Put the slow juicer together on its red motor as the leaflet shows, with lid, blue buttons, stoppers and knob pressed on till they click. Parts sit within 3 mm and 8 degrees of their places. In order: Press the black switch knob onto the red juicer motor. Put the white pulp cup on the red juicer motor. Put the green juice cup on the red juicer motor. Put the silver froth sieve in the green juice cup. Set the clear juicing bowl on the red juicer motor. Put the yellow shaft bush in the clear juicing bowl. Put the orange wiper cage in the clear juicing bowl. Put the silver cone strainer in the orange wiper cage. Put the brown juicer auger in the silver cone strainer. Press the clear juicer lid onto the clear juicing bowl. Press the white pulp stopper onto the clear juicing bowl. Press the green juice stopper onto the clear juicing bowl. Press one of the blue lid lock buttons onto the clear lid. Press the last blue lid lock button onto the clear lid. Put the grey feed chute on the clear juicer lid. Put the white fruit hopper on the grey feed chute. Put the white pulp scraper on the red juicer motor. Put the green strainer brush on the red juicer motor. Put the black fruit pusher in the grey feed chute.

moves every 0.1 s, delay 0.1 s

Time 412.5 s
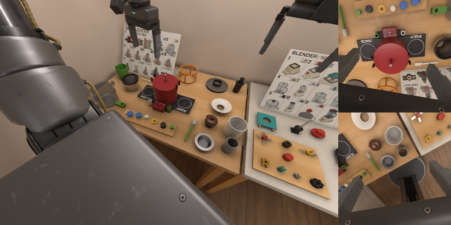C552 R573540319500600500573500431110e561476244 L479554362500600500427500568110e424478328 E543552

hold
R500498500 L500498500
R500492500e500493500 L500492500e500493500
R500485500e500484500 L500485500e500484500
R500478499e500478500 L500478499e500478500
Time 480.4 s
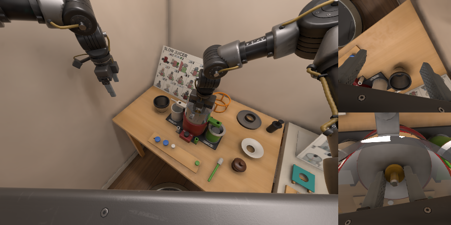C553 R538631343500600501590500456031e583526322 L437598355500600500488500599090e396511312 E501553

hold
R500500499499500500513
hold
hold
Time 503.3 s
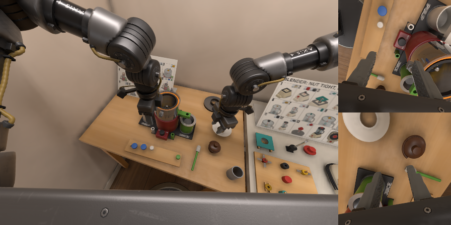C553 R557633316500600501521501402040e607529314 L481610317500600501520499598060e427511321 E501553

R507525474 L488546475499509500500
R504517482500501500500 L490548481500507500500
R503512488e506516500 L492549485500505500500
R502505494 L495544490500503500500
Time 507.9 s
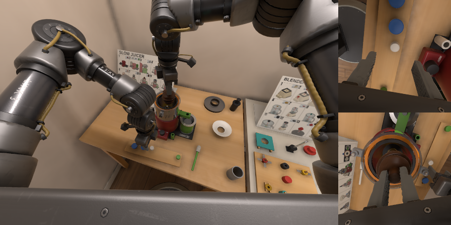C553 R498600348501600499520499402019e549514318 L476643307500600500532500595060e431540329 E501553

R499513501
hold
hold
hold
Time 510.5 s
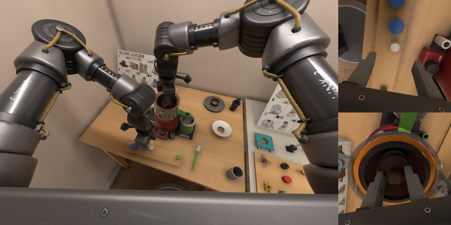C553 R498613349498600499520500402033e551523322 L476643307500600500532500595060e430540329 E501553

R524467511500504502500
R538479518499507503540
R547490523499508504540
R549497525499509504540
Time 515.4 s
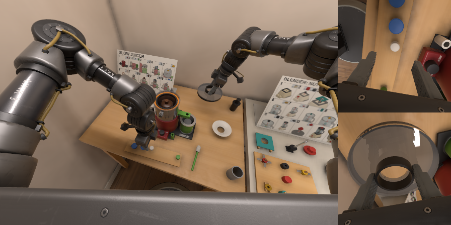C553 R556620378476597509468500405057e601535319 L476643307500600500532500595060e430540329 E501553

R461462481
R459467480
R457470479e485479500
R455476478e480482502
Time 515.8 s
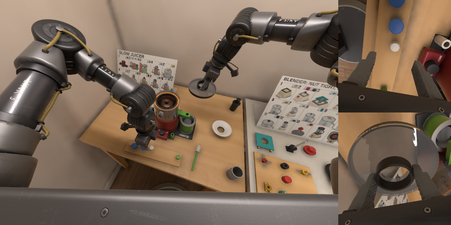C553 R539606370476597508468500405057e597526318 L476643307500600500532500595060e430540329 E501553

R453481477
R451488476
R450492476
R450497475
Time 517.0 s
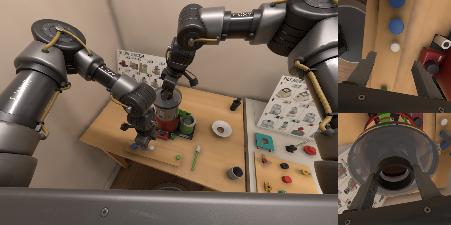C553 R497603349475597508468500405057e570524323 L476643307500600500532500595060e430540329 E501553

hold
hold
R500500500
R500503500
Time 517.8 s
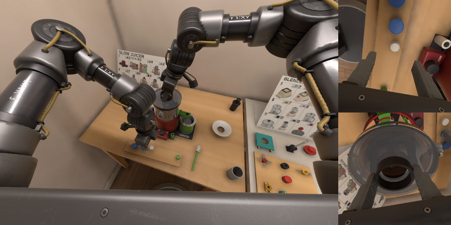C553 R497605349475597508468500405057e570525323 L476643307500600500532500595060e430540329 E501553

R500505500
R500505500
R500505500
R500505500
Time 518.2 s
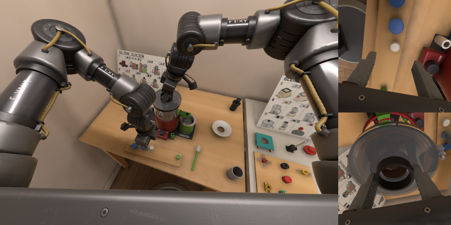C553 R497607349475597508468500405057e570527324 L476643307500600500532500595060e430540329 E501553

R500505500
R500505500
R500507500
R500509500
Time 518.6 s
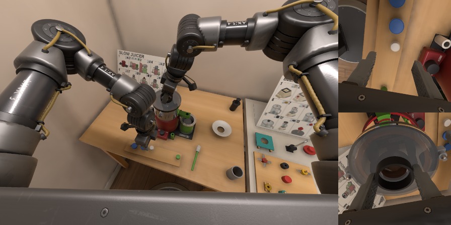C553 R496608350475596508468500405057e570528325 L476643307500600501532500595060e430540330 E501553

R500511500500500500500
hold
hold
hold
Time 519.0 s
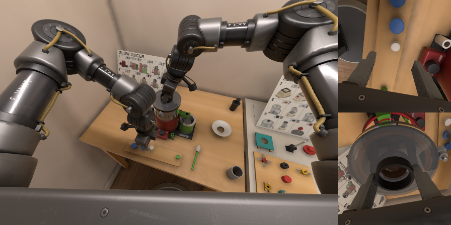C553 R496608350474596509468500405057e571528325 L476643307500600501532500595060e430540330 E501553

R500509499
R500507499
R500504499
R500502499
R500500499
R500499499
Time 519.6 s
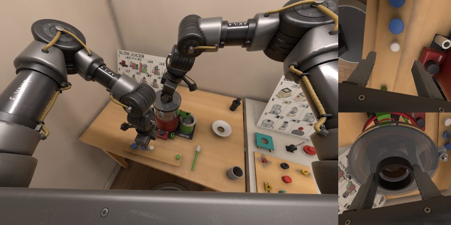C553 R497608349475596509468500405057e571528324 L476643307500600500532500595060e430540329 E501553

hold
hold
R500499499500500500514
hold
hold
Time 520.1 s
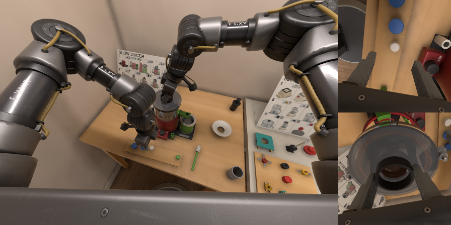C553 R497608349475596509468500405058e571528324 L476643307500600500532500595060e430540329 E501553

hold
R500500500
hold
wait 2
R505484500499500499500 L500512500500500500480
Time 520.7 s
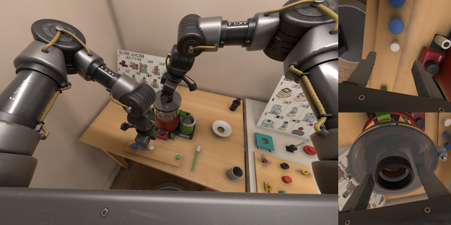C553 R497608349475596509468500405071e571527324 L476643307500600500532500595060e430540329 E501553

R513471502499500497500 L500524500
R530477505498500493500e507475492 L500526499e503522502
R545497506496500489500 L500519500e504515501
R554511507495500487500 L501510500
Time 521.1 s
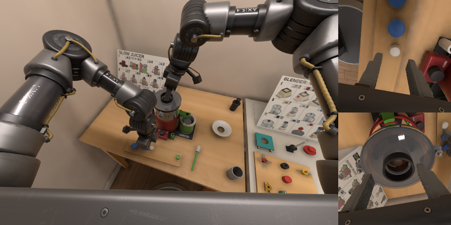C553 R505601350482598507468500405071e574520322 L476651307500600500532500595040e432548330 E501553

R553518507496500488500
R543524505497500490500
R532526504497500492500
R517524501498500495500
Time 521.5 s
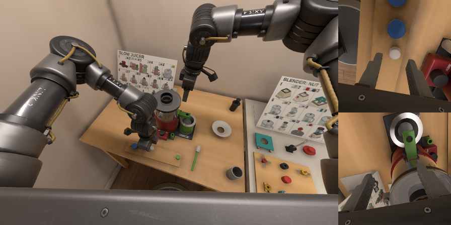C553 R524609353497600501468500405071e577523322 L476653307500600500532500595040e431549330 E501553

R506519501
R501511500
R500504500
hold
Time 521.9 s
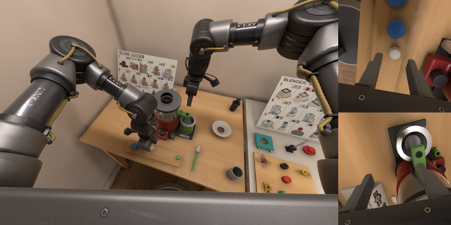C553 R527616353500600500468500405071e577526323 L476653307500600500532500595040e432549330 E501553

hold
L500511500
L500522501
R500500500 L501524500
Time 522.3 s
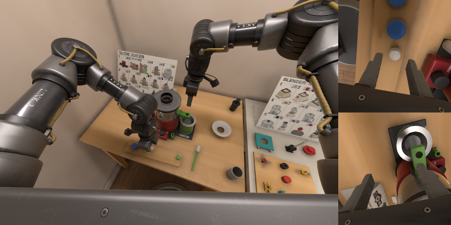C553 R527616353500600500468500405071e577526323 L476657307500600500532500595040e432553330 E501553

L501519500500500500469
L500512499
L500505500
hold
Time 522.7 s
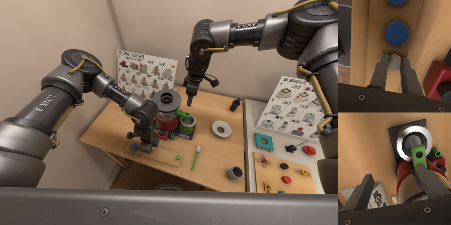C553 R527616353500600500468500405071e577526323 L476663307500600500532500595020e432558330 E501553

hold
hold
R495501484500500500469 L496484506
R491502466 L490468512
R487504453 L482459522e473458498
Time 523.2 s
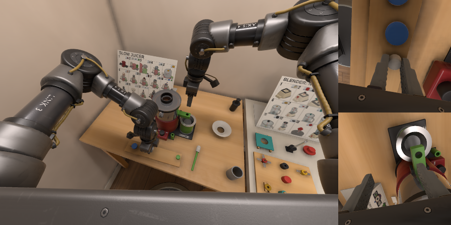C553 R526616349500600500468500405071e578526322 L475659309500600500532500595020e429552329 E501553

R486507450 L475463529e464460495
R486514449 L472465535e462464491
R486520451 L472467536e463468489
R487526453 L475471531e469474489
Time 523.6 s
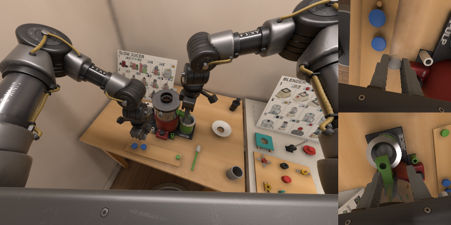C553 R521619329500600500468500405040e577529324 L466643321500600500532500595020e414537327 E501553

R488529456 L479474527e475477490
R489535459 L485482518
R489539461 L490487513
R490540465500500500500e472533504 L495494506
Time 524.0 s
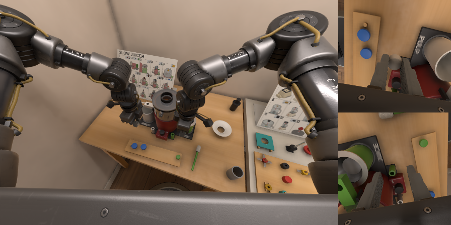C553 R516632312500600500468500405040e567540327 L458633331500600500532500595020e407530323 E501553

R491539468e473534502 L498498503
R493534473e476531501
R495528478
R496519485
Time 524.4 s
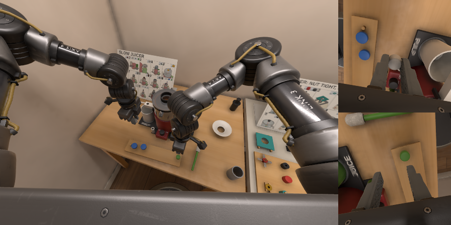C553 R512647299500600500468500405040e558552327 L457632332500600500532500595020e407529323 E501553

R497514489
R498507495
hold
hold
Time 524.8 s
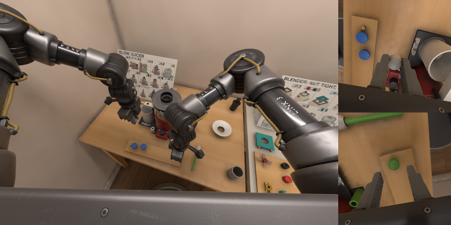C553 R511652295500600500468500405040e555556326 L457632332500600500532500595020e407529323 E501553

hold
R502511500
R502521500
R502524500
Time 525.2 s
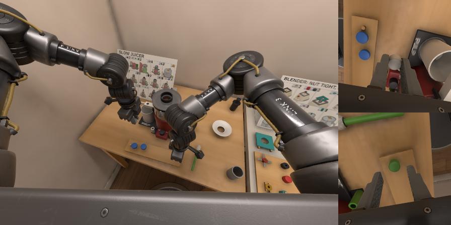C553 R512656295500600500468500405040e556560326 L457632332500600500532500595020e407529323 E501553

R500518500500500500469
R500511500
R500505499
hold
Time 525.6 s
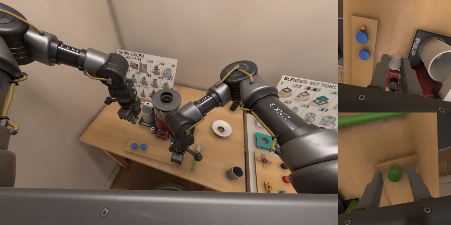C553 R512662295500600500468500405026e556565326 L457632332500600500532500595020e407529323 E501553

R500500500
hold
hold
R501482504 L507493514
R502463509 L515486529
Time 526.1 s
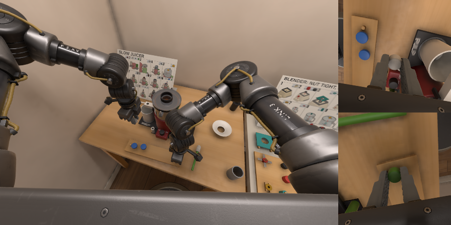C553 R512661295500600500468500405020e556563326 L457632332500600500532500595020e407529323 E501553

R505452518 L522481540
R508452525e520452502 L524480542
R509451531 L523480541
R509451531 L519483536
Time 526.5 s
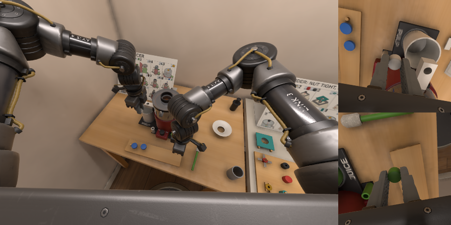C553 R514643304500600500468500405020e564544327 L465625348500600500532500595020e418526325 E501553

R509453533 L513493526
R509456536 L508501516
R511467543 L503504507
R512479549
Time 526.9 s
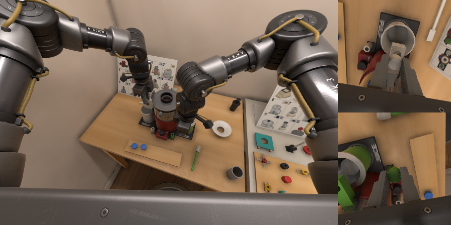C553 R518624318500600500468500405020e574530325 L470623358500600500532500595020e425527326 E501553

R513490549
R512498544
R509505532e502502500
R505509519e499504501
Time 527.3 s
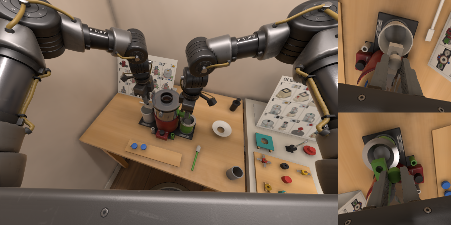C553 R523621337500600499468499405020e578530324 L470623358500600500532500595020e425526326 E501553

R502507508e499504501
Re500501500
Le502497499
hold
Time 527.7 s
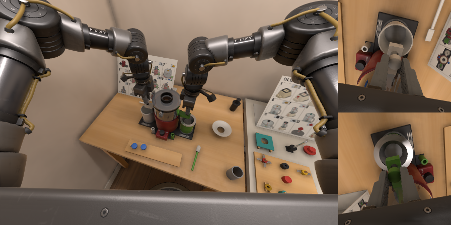C553 R524623340500600500468500405020e578530324 L470623358500600500532500595020e425526326 E501553

hold
hold
R500501500 L500502500
R500503500 L500504500
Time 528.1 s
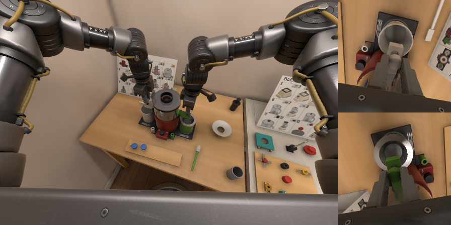C553 R524623340500600500468500405020e578530324 L470623358500600500532500595020e425525326 E501553

R500505500500500501500 L499505499
R500506500 L499505499
R500505500 L500505500
R500504500 L500505500
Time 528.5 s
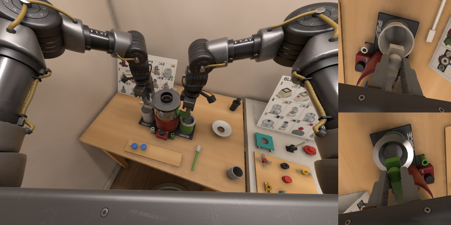C553 R524625340499600500468500405020e578532324 L470625358500600500532500595020e425527326 E501553

R500505500 L500505500
R500505500 L500506500
R500505500 L500506500
R500505500 L500505500
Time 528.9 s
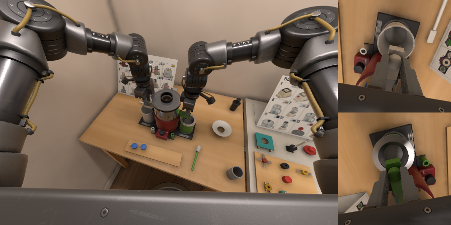C553 R524627340499600500468500405020e578533324 L470627358500600500532500595020e425529327 E501553

R500506500 L500504500
R500506500 L500507500
R500508500 L500509500
R500510500 L500511500
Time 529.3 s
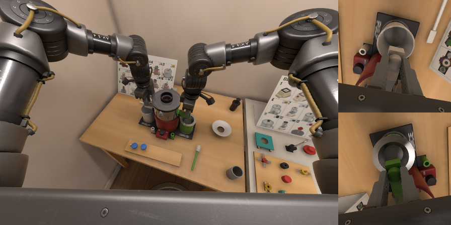C553 R524628341499600501468501405020e578534326 L470628359500600501532499595020e425529328 E501553

R500512500 L500513500
R500512500
R500512500
hold
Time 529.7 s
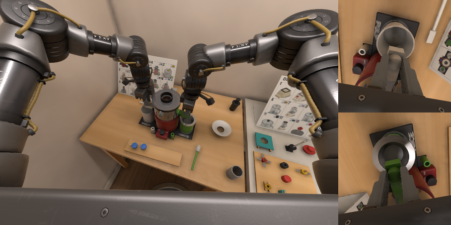C553 R524628342499600501468501405020e578534326 L470628359500600501532499595020e425530328 E501553

hold
R500509500 L500510500
R500507500 L500508500
R500505500 L500505500
R500502500 L500503499
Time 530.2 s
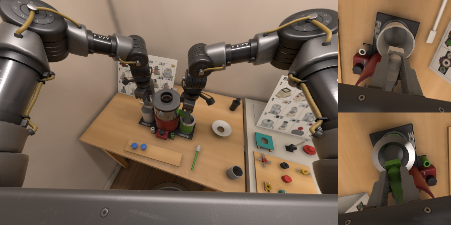C553 R524628341499600501468501405020e578534325 L470628359500600501532499595020e425529328 E501553

R500500500 L500501499
L500500499
hold
hold
R500499499500500500515 L500500500499500500515
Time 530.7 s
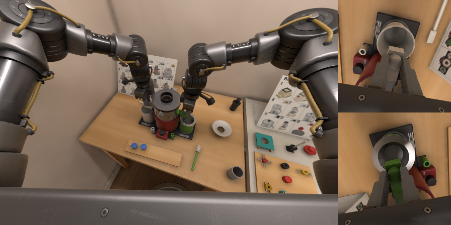C553 R524628340499600501468500405020e578534325 L470628358500600501532499595020e425529327 E501553

hold
hold
hold
hold
R500501500
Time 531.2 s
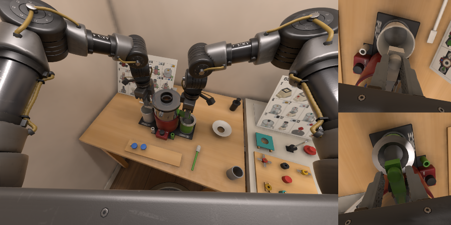C553 R524627340499600501468500405035e578533325 L470628358500600500532500595020e425529327 E501553

hold
hold
R500500500
hold
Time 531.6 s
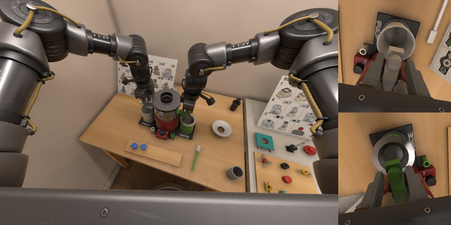C553 R524628340499600500468500405035e578534325 L470628358500600500532500595035e425529327 E501553

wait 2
R500481501 L500481498
R501464504 L499463493
R505464516 L497458477e487468489
R509479528 L496469460500500500515e481472488
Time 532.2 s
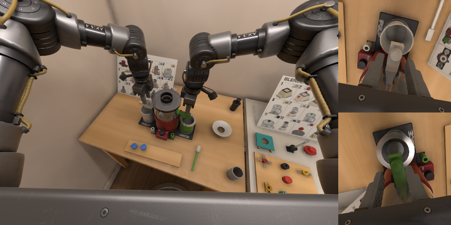C553 R524617343499600501468500405035e579527323 L470617354500600500532500595035e422521324 E501553

R509491531499500499500 L494486450
R506498525 L494504447
R503500514 L494523450
L495536454
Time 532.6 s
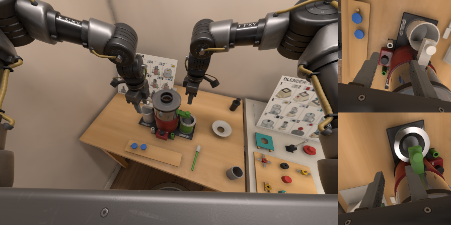C553 R527615353500600499468499405035e577526323 L468616334500600501532499595050e414519322 E501553

L496546460e501531510
L497549466e504536511
L497550470e508539510
L497550471
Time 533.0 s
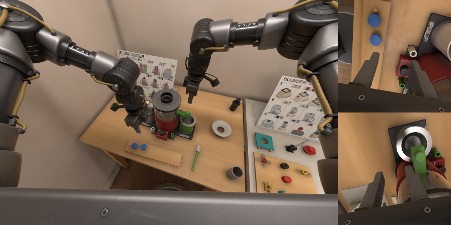C553 R527615353500600500468500405035e577526323 L466636319500600500532500595050e416533326 E501553

L497544474
L498536478
L498525484
L499517489
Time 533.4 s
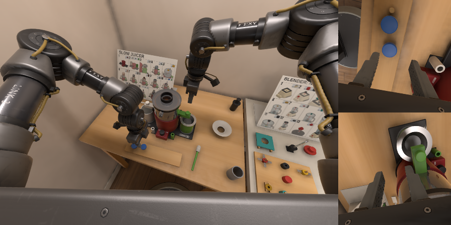C553 R527615353500600500468500405035e577525323 L465651310500600500532500595050e418547328 E501553

L499508495
hold
hold
hold
L501510500
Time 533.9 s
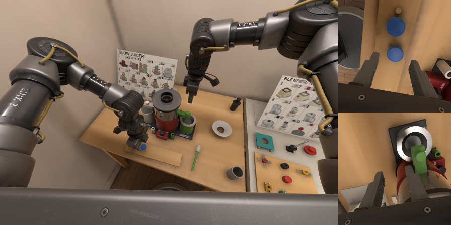C553 R527615353500600500468500405035e577525323 L465653309500600500532500595050e418549328 E501553

L501520501
L501522500
L500517500500500500468
L501510500
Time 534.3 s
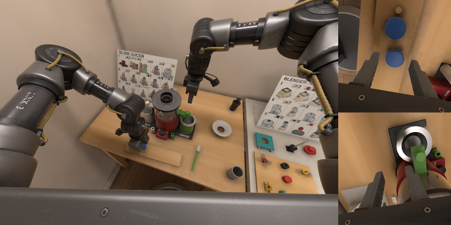C553 R527615353500600500468500405035e577525323 L465660309500600500532500595050e419556328 E501553

L501505500e501501501
hold
hold
hold
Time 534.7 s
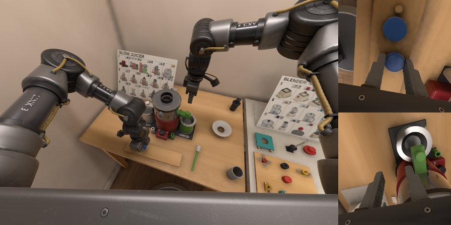C553 R527615353500600500468500405035e577526323 L465662309500600500532500595030e419557329 E501553

hold
L501483501
L503464502
L507451506
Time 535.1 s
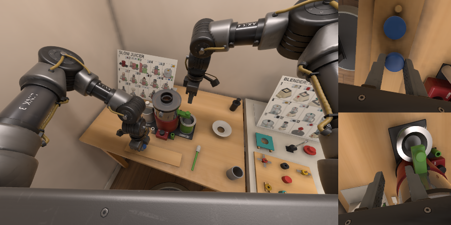C553 R527615353500600500468500405035e577526323 L466655310500600500532500595030e419551328 E501553

L510448508e503452498
L512446509e506450495
L513446509e503451493
L513447510e503453490
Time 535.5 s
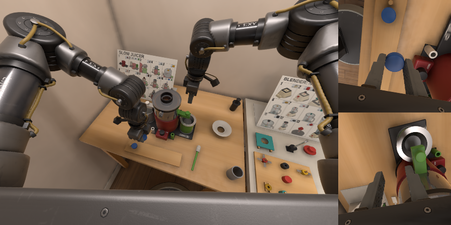C553 R527615353500600500468500405035e577526323 L470633313500600500532500595030e421531327 E501553

L512447510e501455488
L512447510e501457486
L514447511e502460485
L519454515e509467487
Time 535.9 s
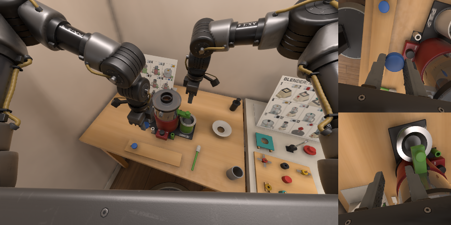C553 R527615353500600500468500405035e577526323 L476612318500600500532500595030e421513321 E501553

L526462520
L531477525
L531492525
L523504519
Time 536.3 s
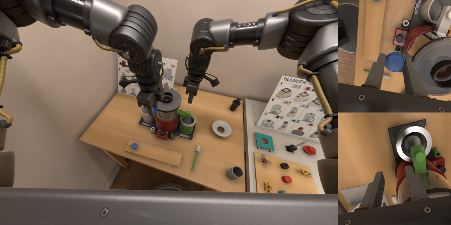C553 R527615353500600500468500405035e577526323 L487601327500600499532501595030e430508319 E501553

L514509511
L505508504
hold
hold
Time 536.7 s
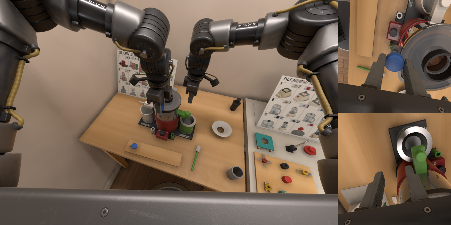C553 R527615353500600500468500405035e577526323 L491604329500600500532500595030e435510321 E501553

R500500500 L500500500
hold
L500501500
L499503500500500499500
